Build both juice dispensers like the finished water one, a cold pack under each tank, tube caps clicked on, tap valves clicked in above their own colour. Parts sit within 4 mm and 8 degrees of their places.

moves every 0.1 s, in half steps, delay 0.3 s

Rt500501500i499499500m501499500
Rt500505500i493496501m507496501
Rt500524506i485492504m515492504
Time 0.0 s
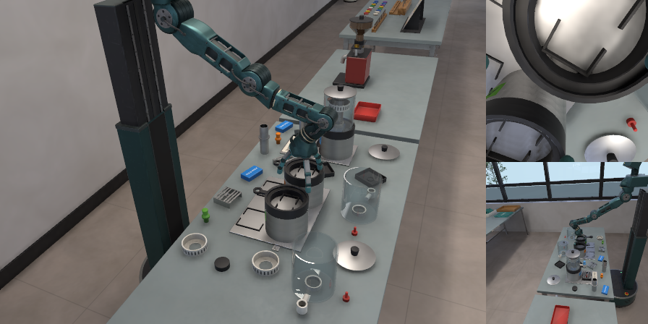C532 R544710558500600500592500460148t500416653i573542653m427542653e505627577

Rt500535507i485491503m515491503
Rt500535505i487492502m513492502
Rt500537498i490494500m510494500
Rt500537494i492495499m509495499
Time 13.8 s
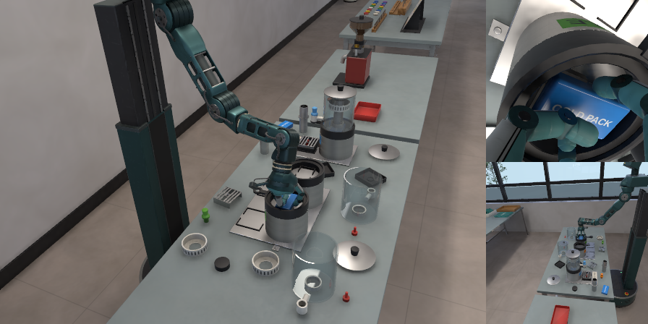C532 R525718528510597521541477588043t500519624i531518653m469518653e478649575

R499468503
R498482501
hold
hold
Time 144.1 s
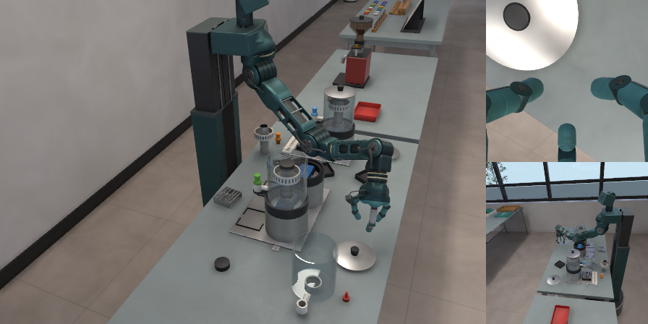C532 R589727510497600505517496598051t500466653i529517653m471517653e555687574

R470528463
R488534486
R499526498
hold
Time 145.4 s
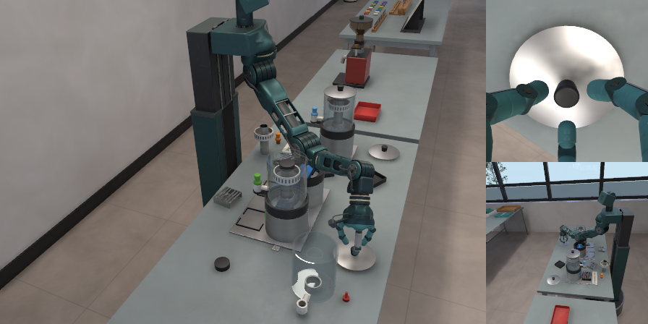C532 R579739497500600500515500599040t500473653i525514652m475514653e547689571

Rt500506500i496497500m505497500
Rt500501500i495497500m505497500
Ri495497500m505497500
Rt500502499i499499499m502499499
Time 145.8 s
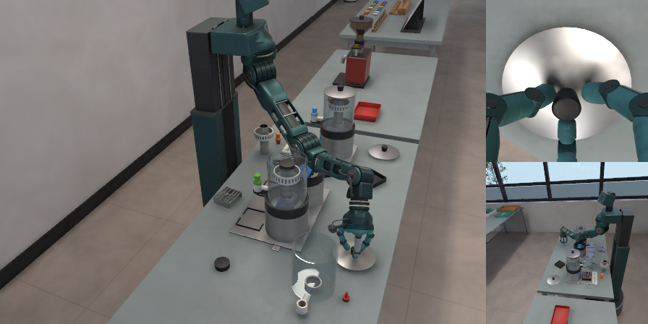C532 R579742497500600499515500599027t500480653i520512653m481511653e547690571

Rt500511496i490494494m511494494
Rt500519491i480488487m520488487
Rt500522488i474485483m527485482
Ri474485483
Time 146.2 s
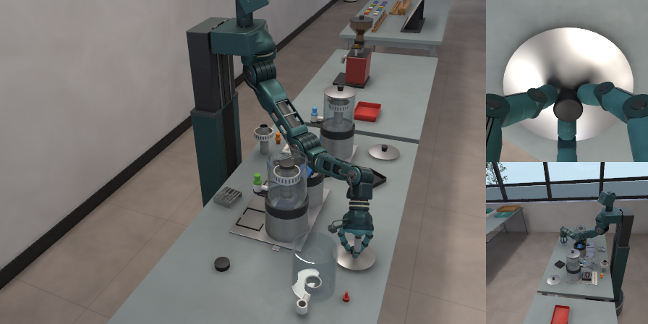C532 R579743497500600500515500599021t500483653i517510652m484509653e547690571

Rt500515493i481489489m519489489
Rt500514493i482490490m518490490
Ri481490490
R500496500i481490490
hold
R500496500
hold
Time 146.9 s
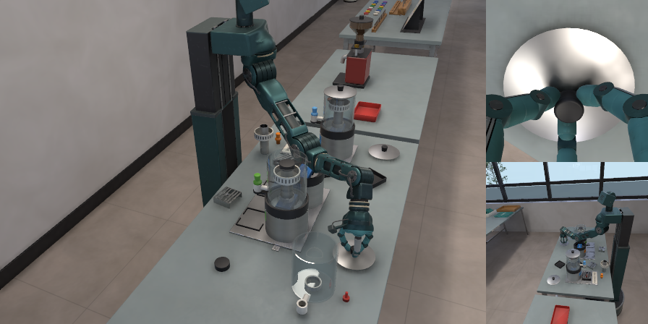C532 R579743497500600500515500599019t500484652i517510652m484509652e547690571

Ri481490489m519490489
Ri481490489m519491489
R500484500i481490489m519491489
R500462500i481490489m519491489
R497436508501502502500i481490489m519491489
R494416523500506504500t500516492i480490489m520490489
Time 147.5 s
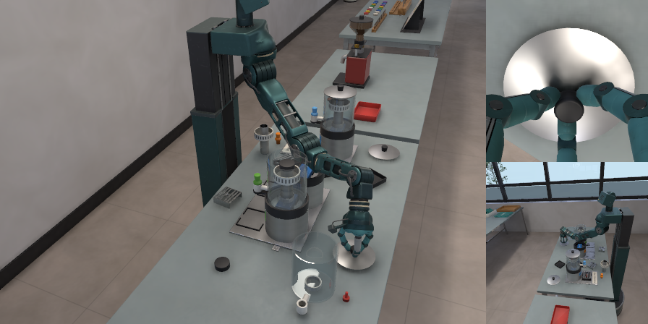C532 R579742497500600500515500599019t500484652i517510652m484509652e547690571

R483410533501510506500t500518490i477488486m523489486
R469420536504510507500t500520489i475487484m525488484
R458436532507508505500t500521488i474487483m526487483
R456452524506506504500i474487483m526487483
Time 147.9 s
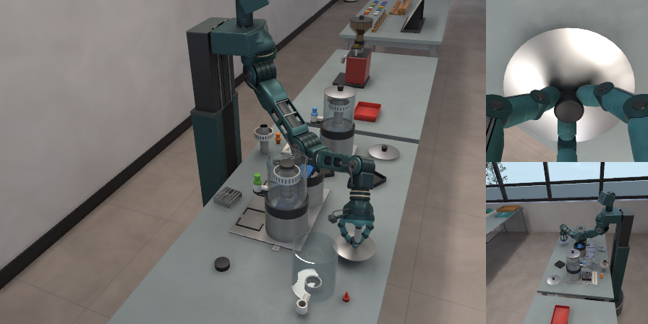C532 R578729500499600499518501598019t500484652i517510652m484509652e548689572

R466470517504506500500i474487483m526487483
Ri474487484m526488483
Ri474487484m526488483
Ri474487483m526488483
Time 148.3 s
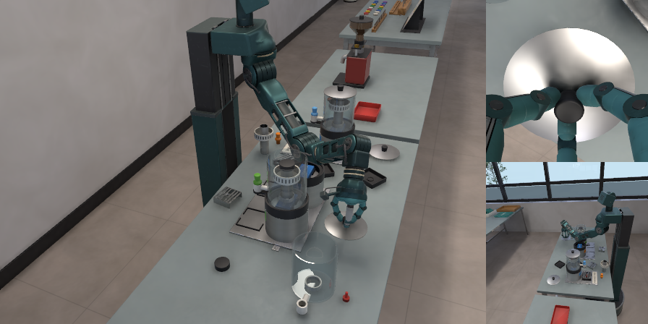C532 R570717506496600502523499597018t500484652i516509652m485509652e546690571

Ri474487484m526488484
Ri474487484m526488484
Ri474487484m526488484
R497498499i474488483m527488483
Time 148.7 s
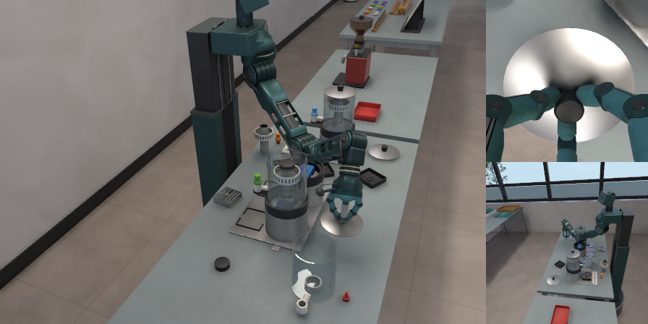C532 R569716506496600503524498597018t500484652i516509652m485509652e546690571

Ri474488483m527488483
Ri473488484m527488484
Ri474488484m527489483
Ri473488484m527489483
Ri473488484m527489483
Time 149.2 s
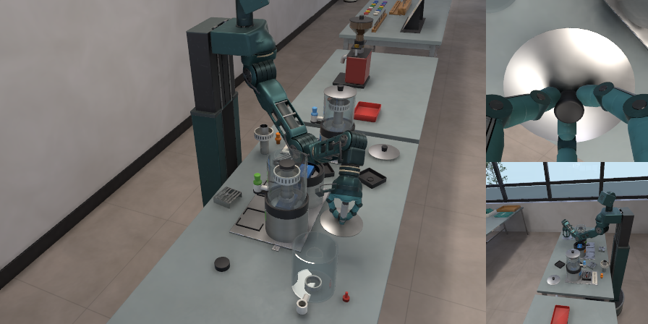C532 R569716506496600503524498597018t500484652i516509652m485509652e546690571

R501494502i473488484m527489483
R501486502i473488484m527489484e500486500
R500474500i473488484m527489484e500474500
R500464500i473488484m527489483e500464500
R498458501i473488484m527489483e500460500
R500448500i473489484m527489483e502452499
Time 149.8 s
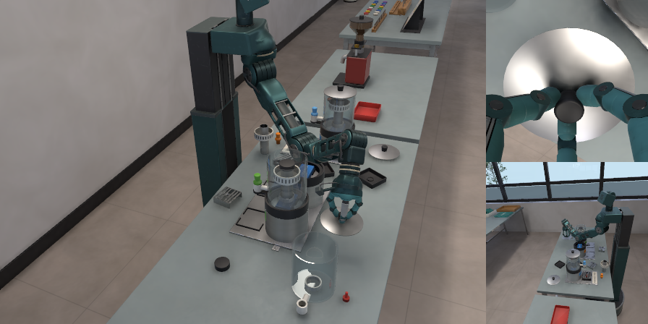C532 R569713506496600503524498597018t500484652i516509652m485509652e546688571

R500444500i473489483m527490483e501450497
R500448500i473489483m527490483e502452499
R499452503i473489483m527490483e502454499
R499454503i473489484m527490484e500456500
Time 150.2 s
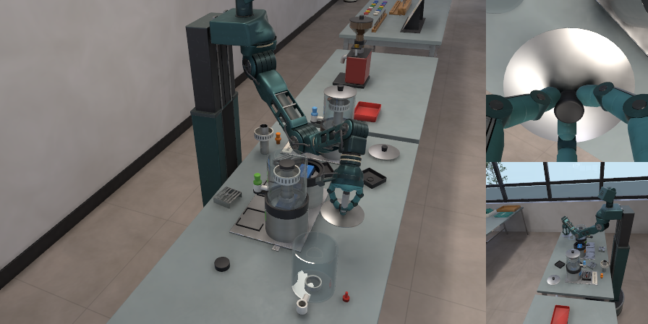C532 R569703506496600503524498597018t500484652i516509652m485509652e546679571

R500454500i473489484m527490484e500456500
R500458500i473489483m527490483e500456500
R500456500i473489483m527490483e500454500
R500452500i473489483m527490483e500454500
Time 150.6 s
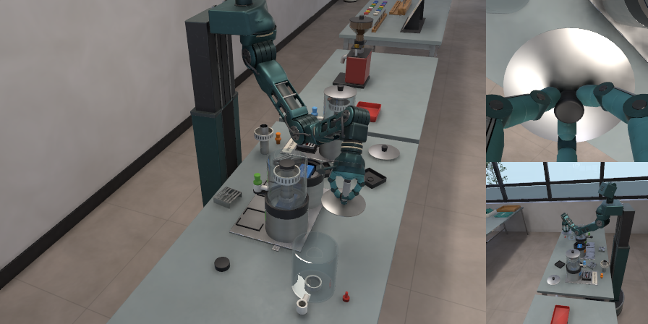C532 R569694506496600503524498597018t500484652i516509652m485509652e546669571

R500454500i473489483m527490483e500456500
R498458501i473489483m528490483e500458500
R499456503i473489483m528490483e500456500
R500452500i472489483m528490483e500454500
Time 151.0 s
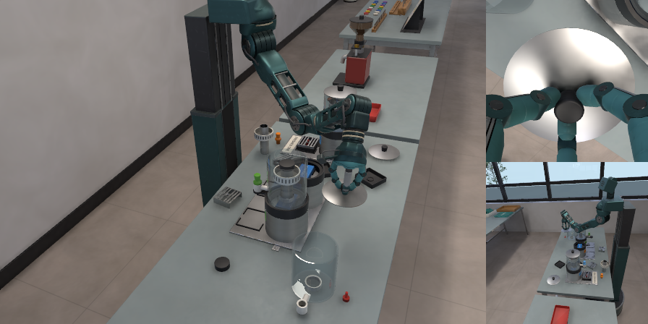C532 R569684506496600503524498597018t500484652i516509652m485509652e546660571

R500452500i472489483m528490483e502454499
R500456500i472489483m528490483e500456500
R501454502i472489483m528490483e500456500
R501454502i472489483m528490483e500456500
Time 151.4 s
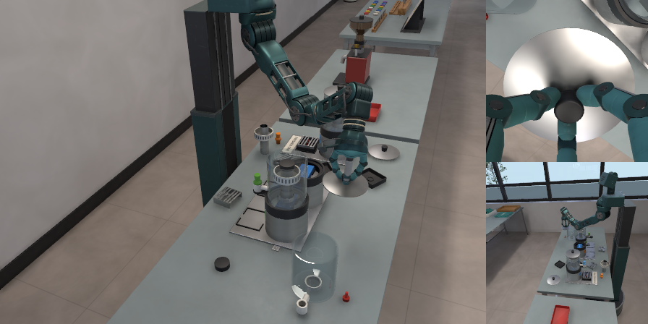C532 R569676506496600503524498597018t500484652i516509652m485509652e546651571

R500456500i472489483m528490483e500456500
R498458501i472489483m528490483e500456500
R498454501i472489483m528490483e500454500
R500452500i472489483m528490483e500454500
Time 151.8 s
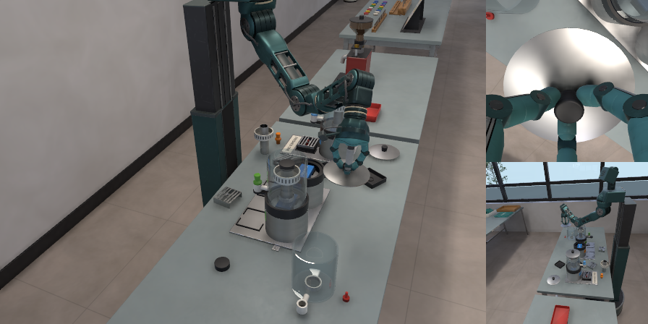C532 R569667506496600503524498597018t500484652i516509652m485509652e546642571

R500454500i472489483m528490483e502454499
R500462500i472489483m528491483e501458502
R501470502i472489483m528491483e499466503
R501480502i472489483m528491483e499478503
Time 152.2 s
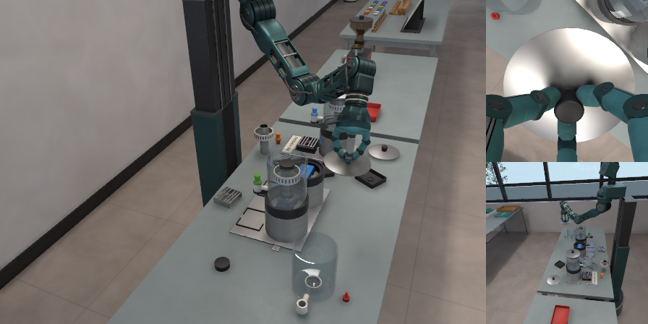C532 R569658506496600503524498597018t500484652i516509652m485509652e546633571

Ri472489483m528491483
Rt500520489i472489483m528491483
Ri472489483m528491483
Ri472489483m528491483
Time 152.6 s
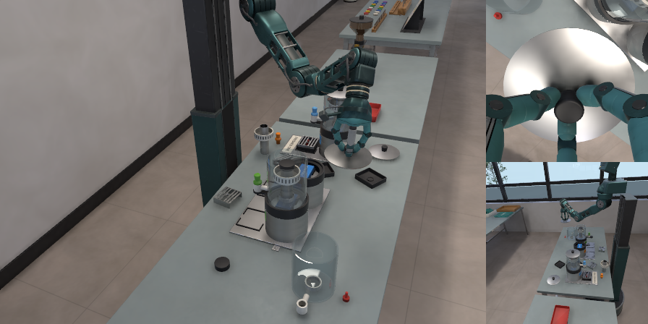C532 R569654506496600503524498597018t500484652i516509652m485509652e546628571

Ri472489483m528491483
R495496503i471489483m528491483
R476498514500498500500i471489483m528491483
R454502528i472489483m528491483
R430504542499498498500i472490483m528491483
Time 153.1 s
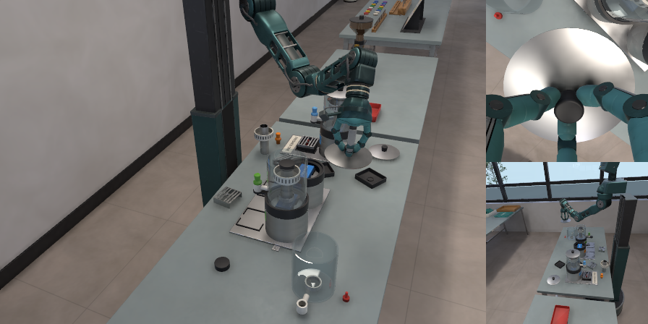C532 R569654506496600503524498597018t500484652i516509652m485509652e546628571

R414504551i472490483m528491483
R405506557499496498500i471489483m528491483
R404508558499496498500i471489483m529491483
R406508559499496498500i472490483m529491483
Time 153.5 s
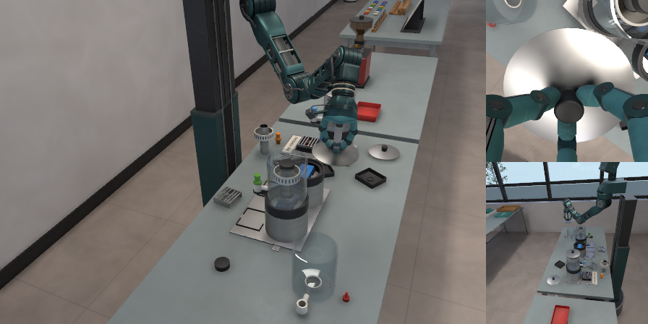C532 R554655515497600502523499597018t500484652i516509652m485509652e538638576

R410510557499498498500i472490483m529491483
R419516552499498498500i472490483m529491483
R432524543499498498500i471490483m529491483
R457530526i471490483m529491483
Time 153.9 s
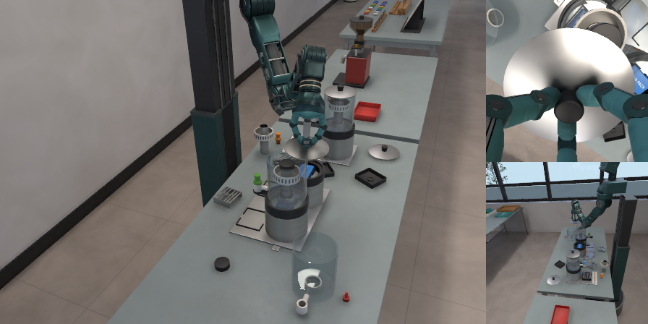C532 R535657527499600500520500598018t500484652i516509652m485509652e527648584

R481534512500498500500i471490483m529491483
R495524503i471490483m529492483
R500510500i471490483m529492483
Ri471490483m529492483
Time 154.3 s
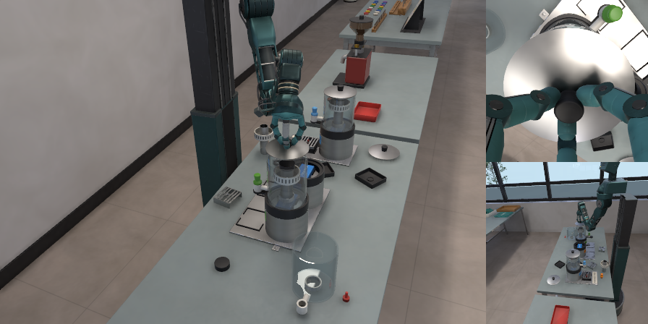C532 R527662532500600500519500598018t500484652i516509652m485509652e520654591

Ri471490483m529492483
Ri471490483m529492483
R501502502i471490483m529492483
R503506501i471490483m529492483
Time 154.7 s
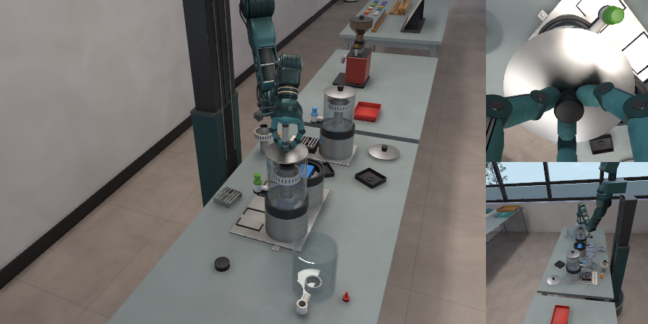C532 R527664532500600500519500598018t500484652i516509652m485509652e520655592

R503510501i471490483m529492483
R502510499i471490483m529492483
R500512500i471490483m529492483
R500512500i471490483m529492483
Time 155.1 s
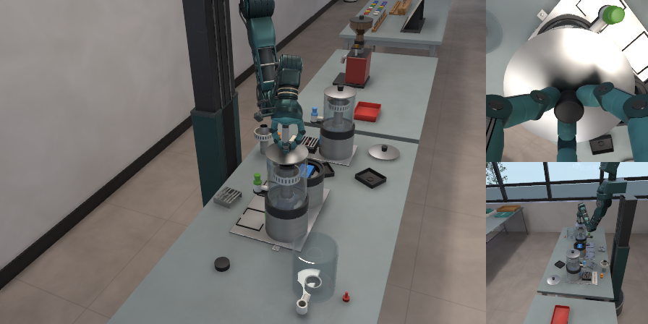C532 R527665532500600500519500598018t500484652i516509652m485509652e520655593

R501510502t500519489i471490483m529492483
R500510500i471490483m529492483
R500510500i471490483m529492483
R500510500i471491483m529492483
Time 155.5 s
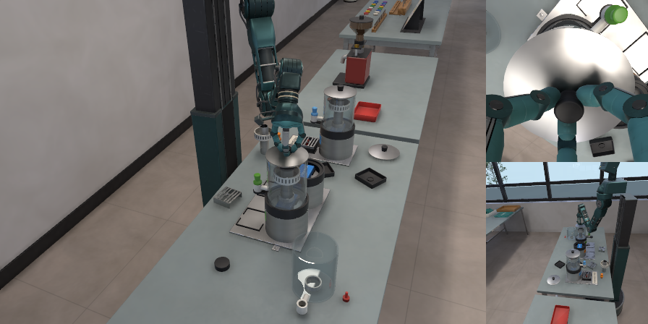C532 R528668532500600500519500598018t500484652i516509652m485509652e519656595

R501508502i471491483m529492483
Ri471491483m529492483
R498502501i471491483m529492483
Ri471491483m529492483
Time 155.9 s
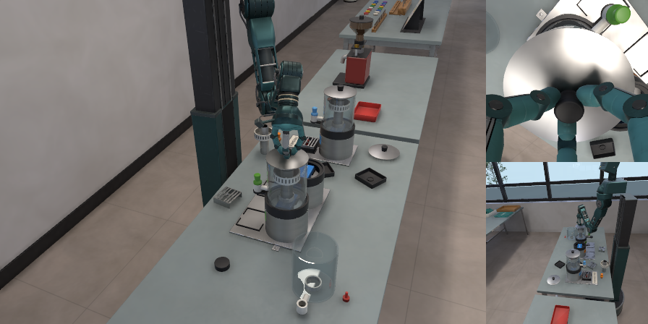C532 R528670532500600500519500598018t500484652i516509652m485509652e519657596

Ri471491483m530492483
Rt500513493i481493490m519493490
Rt500503498i495498498m505499498
R500496500t500499500i501500500m499500500
R500494500t500499500m499501500
R500488500t500499500i501501500m499501500
R500472500t500498500i501501500m499501500
